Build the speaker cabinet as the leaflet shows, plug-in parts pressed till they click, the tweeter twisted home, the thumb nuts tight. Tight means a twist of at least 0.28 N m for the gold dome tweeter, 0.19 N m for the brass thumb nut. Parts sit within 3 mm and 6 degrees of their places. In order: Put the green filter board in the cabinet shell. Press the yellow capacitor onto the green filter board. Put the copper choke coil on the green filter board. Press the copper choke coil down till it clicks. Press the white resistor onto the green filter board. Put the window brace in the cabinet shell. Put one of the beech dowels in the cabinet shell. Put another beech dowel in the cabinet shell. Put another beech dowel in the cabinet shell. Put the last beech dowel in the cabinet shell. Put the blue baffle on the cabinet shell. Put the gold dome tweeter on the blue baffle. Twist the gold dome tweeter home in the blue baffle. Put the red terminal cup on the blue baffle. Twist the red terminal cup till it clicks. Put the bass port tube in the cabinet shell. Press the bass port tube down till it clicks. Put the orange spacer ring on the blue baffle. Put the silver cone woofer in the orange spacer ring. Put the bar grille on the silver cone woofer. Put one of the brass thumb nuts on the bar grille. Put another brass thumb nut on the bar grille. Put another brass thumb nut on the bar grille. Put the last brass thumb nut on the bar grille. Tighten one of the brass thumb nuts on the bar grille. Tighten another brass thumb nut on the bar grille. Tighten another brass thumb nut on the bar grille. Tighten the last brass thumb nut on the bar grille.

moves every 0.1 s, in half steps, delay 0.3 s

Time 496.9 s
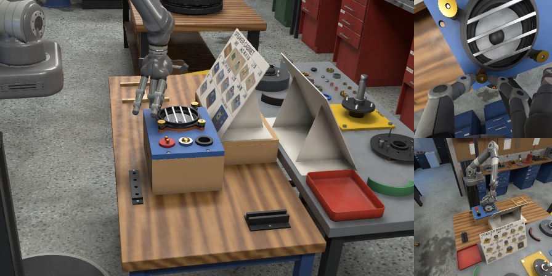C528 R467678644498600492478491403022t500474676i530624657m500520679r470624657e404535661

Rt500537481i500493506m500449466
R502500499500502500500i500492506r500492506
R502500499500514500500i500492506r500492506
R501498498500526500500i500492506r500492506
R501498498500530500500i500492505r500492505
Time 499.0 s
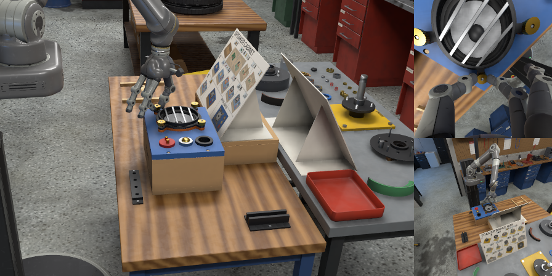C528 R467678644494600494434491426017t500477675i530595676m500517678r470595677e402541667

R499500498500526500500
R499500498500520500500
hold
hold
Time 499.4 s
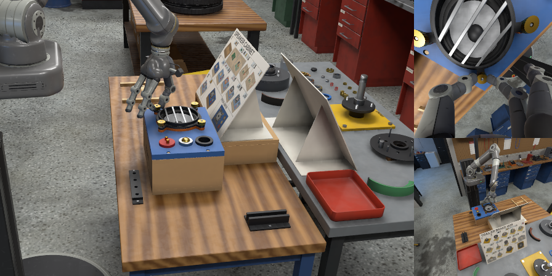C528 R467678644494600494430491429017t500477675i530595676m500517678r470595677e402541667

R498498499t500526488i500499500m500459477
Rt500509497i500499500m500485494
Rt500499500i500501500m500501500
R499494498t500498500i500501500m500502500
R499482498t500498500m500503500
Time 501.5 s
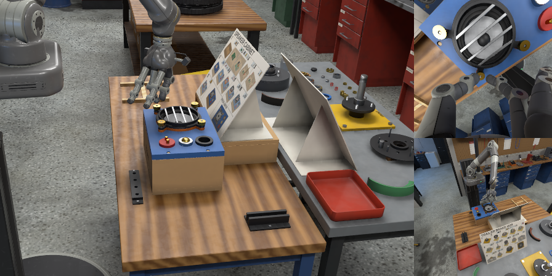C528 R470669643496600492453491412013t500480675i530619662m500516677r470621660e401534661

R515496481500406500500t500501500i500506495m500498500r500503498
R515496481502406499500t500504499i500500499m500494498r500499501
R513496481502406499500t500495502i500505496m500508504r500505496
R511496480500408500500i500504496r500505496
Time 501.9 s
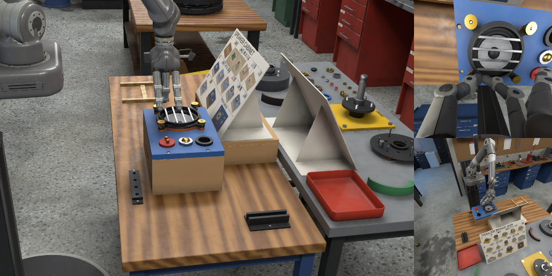C528 R474669638502600492530492405000t500488673i530617663m500506674r470617663e408526651

R511496480500408500500
R508498479501406502500t500498501r500504496
R508498477501408502500t500500501i500505496m500501500
R506496477501408502500i500505496r500504497
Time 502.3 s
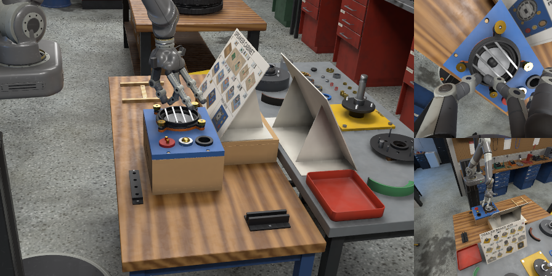C528 R477668634506600496586493450005t500485675i530622659m500513678r470621660e414519637

R504496480501408502500r500505496
R504496478500406500500i500501499r500504497
R501498477500406500500r500501499
R499496477501408502500
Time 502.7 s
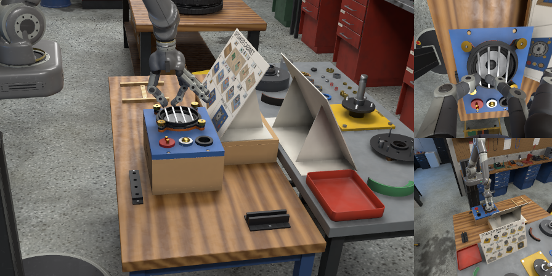C528 R479668630506600500599494510007t500484676i530624658m500514678r470622660e420516623

R497498478501408502500e514496456
R497498478500406500500
R495498476498406501500
R492496475498406501500
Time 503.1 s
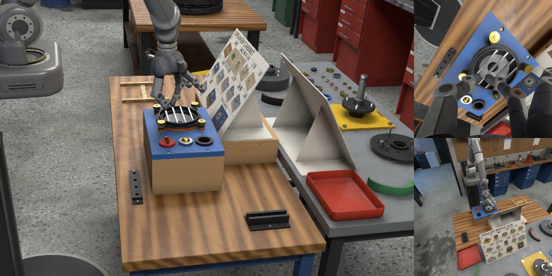C528 R479667625504600504560494580007t500484676i530623658m500514678r470625657e425514611

R493498477500408500500
R491498478500408500500
R489498476498408501500
R489498476498412501500
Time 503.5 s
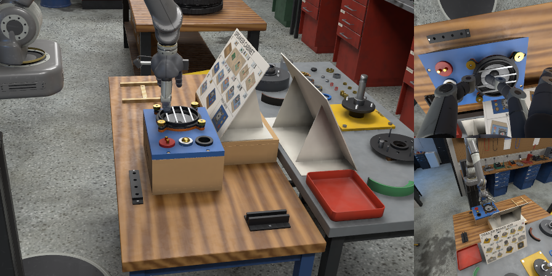C528 R478666620500600505501495600007t500484676i530623658m500514678r470625657e427513602

R490498480500426500500
R491498484500440500500
R493498492500460500500
R496500495500480500500
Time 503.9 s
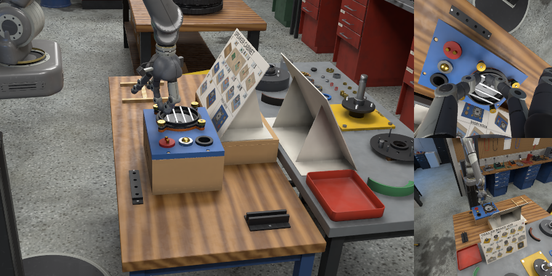C528 R475666614497600503430496572007t500484676i530623658m500514678r470625657e428513593

R499500496498490501500
hold
hold
R498500501500500500500
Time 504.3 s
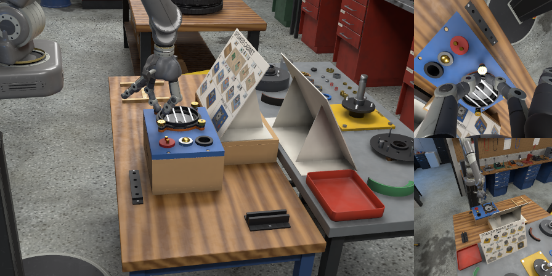C528 R474666612496600502414496551007t500484676i530623658m500514678r470625657e427513590

hold
R500500500
hold
hold
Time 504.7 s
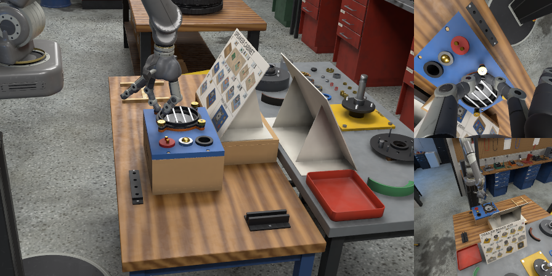C528 R474666612496600502413496549007t500484676i530623658m500514678r470625657e427513590

R500514500
R500530500
R502540501
R502540501502508499500
R500526500502548499500
R499508498499592498500e495498533
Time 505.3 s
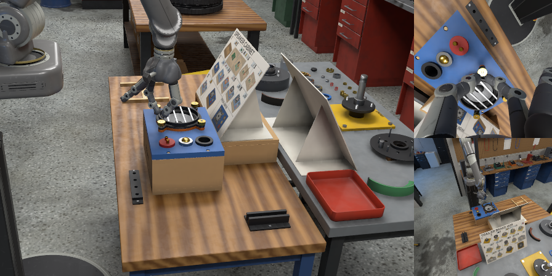C528 R474669612496600502413496549007t500484676i530623658m500514678r470625657e430515590

R499508498498612501500e492496542
R500508500500616500500t500504498i500501499m500497499r500498501e491498540
R499508498500618500500t500509497i500497502m500490497r500494505
R499508498500618500500t500513494i500493506m500484493r500493506
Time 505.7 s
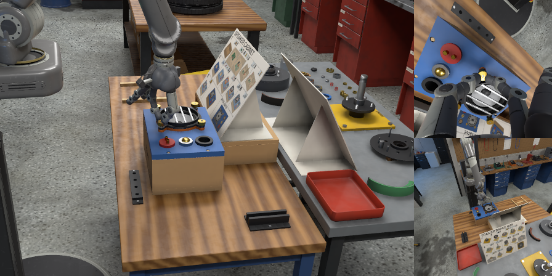C528 R474673612497600504436495577006t500484676i530623658m500514677r470625657e433517594

R498506501498616501500t500514493i500491507m500480491r500492506
R495504504500616500500t500509496i500493505m500488495r500492506
R495504506500616500500t500505498i500494504m500493498r500492506
R497504505500616500500t500495503i500510492m500507504r500509493
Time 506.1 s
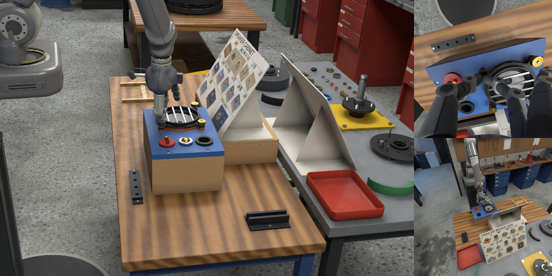C528 R474674612501600505521495598000t500488674i530618663m500508675r470620660e431516602

R499506504500616500500
R499506504500616500500t500495502i500511491
R499508504500616500500t500495502i500505495e489516566
R499508504500618500500t500494502e488520571
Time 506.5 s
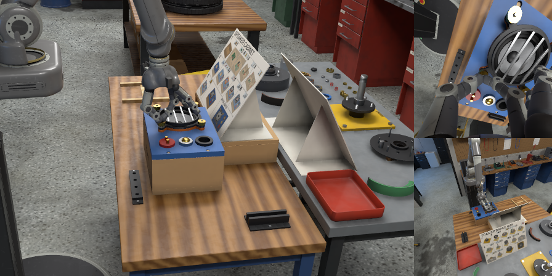C528 R474674612504600502589496546000t500489674i530613667m500508675r470614666e427516612

R499508504500616500500i500504496m500507503r500501499e488524571
R502508506500616500500t500493503i500503497m500508504e488530571
R501508504500616500500t500493503i500503497m500509504e488534571
R501508504500616500500t500492503i500503497m500510504e488538571
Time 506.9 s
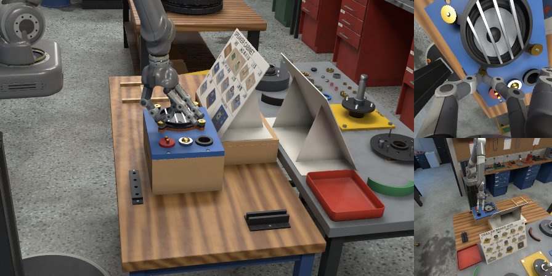C528 R473674612504600498591496459000t500487674i530620661m500509675r470624658e424519626

R503508503500616500500t500492503i500503497m500511504
R503508503500616500500t500491503i500503497m500512505
R502510501500616500500m500512505
R500510500500616500500t500498501i500503497
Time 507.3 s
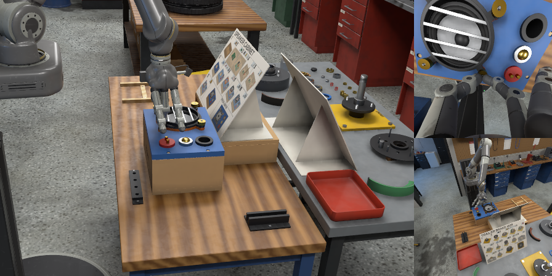C528 R473674612501600496526496403000t500486675i530619662m500509676r470625657e420525641

R499510498500616500500t500503499i500504497m500513506
R500510500500618500500t500505498
R498510501501616502500m500514506
R498508501501606502500i500505496m500514506
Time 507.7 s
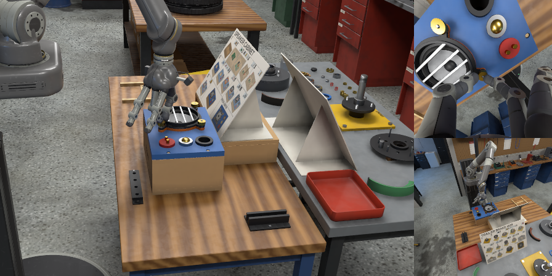C528 R474673613498600496441496419009t500478678i530617664m500511676r470625657e418534654

R498500501500560500500i500505496m500515507
R496494501500506500500t500501500i500504496m500515506
R494494502502448499500
R499498502502404499500i500503497m500500499
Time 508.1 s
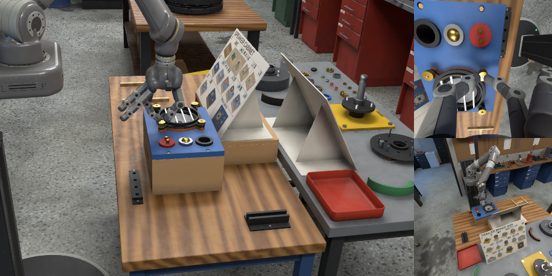C528 R474673612495600499400495492006t500483676i530621661m500512677r470625657e417545663

R501498502500388500500i500503497m500491496
R501498502500386500500m500490496
R498500501500386500500m500493497
R498500499500386500500
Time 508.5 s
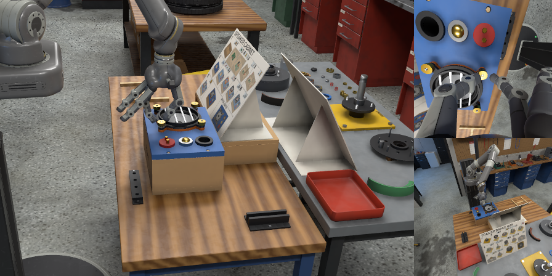C528 R474672613496600498408496461018t500483676i530621660m500525682r470625657e416540660

R500500500500386500500i500503497
R500498500500386500500m500499500
R498498501500388500500e510466443
R498500501500388500500i500503497
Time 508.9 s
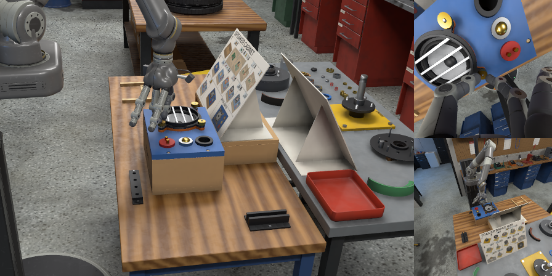C528 R474672613499600496472495404008t500483676i530621661m500515678r470625657e418529648

R498500499500388500500
R499500498500386500500i500503497
R499500498500386500500i500503497
R499500498500388500500i500503497
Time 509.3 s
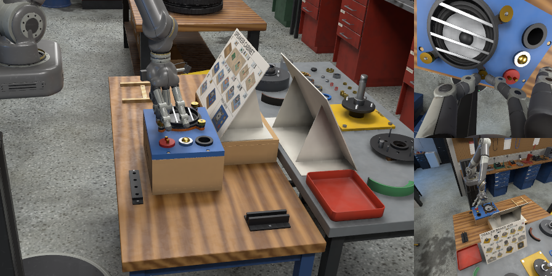C528 R474672613502600496556495417008t500483676i530619662m500514678r470625657e420521635

R501500498501388502500i500503497
R501500498501388502500
R500498500502388499500
R500500500500386500500e513496452
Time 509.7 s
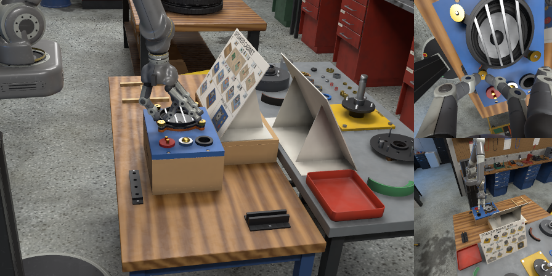C528 R474672613505600498598495480008t500483676i530618663m500514678r470625657e424516620

R501500498500386500500i500506495
R502500499501388502500
R502500499500388500500
R499500498500388500500i500505496e513504467
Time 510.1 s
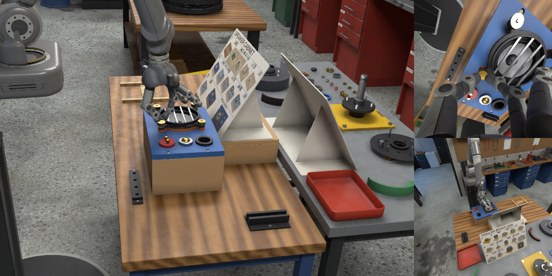C528 R474672613504600503578495563008t500483676i530616665m500514678r470625657e427515608

R500500500500386500500i500505496
R502500501500386500500i500505496
R502500499500386500500i500504496
R500500500500396500500
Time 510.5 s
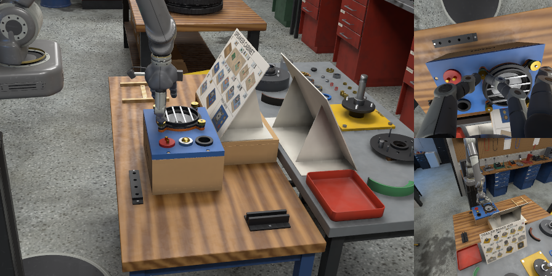C528 R474672612500600504490496599008t500483676i530619662m500514678r470625657e430515599

R500500500500436500500
hold
hold
hold
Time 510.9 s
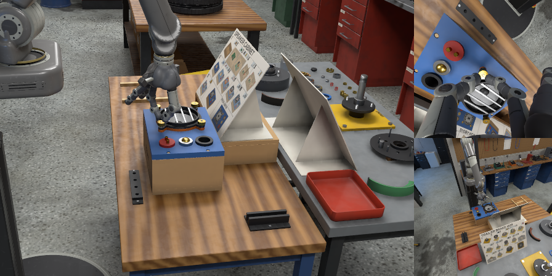C528 R474672612497600502418496557008t500483676i530623658m500514678r470625657e432516592

R498510501
R498516501500508500500
R500512500500550500500
R502510499500594500500e497500532
